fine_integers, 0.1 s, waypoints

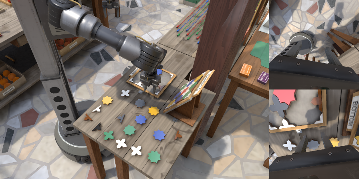R 449 -280 868, 1 0 -100, 76 -65 1, 46. L 319 378 984, 0 0 -100, 95 -30 0, 80. Base. Camera 192 -1136 1879, 13 65 -75, 98 -19 0
44920,-28008,86815,28511,13063,54,4557,31867,37831,98357,25343,18546,-94,7970,0,0,0

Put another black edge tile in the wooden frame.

40273,-30857,86935,28210,13827,-64,4557,31885,37895,98337,25417,18449,59,7970,-14,0,14
